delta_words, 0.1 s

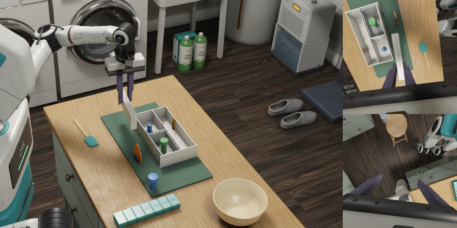R -174 1090 691, 0 100 0, 6 0 100, 128. L -106 1219 1612, 0 100 0, -94 0 -35, 21. Base. Camera 1362, 3 62 78, 100 -5 0

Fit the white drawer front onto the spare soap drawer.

R right 0 L right 25 up 5 near 20 cw 10 close 21 B500500500
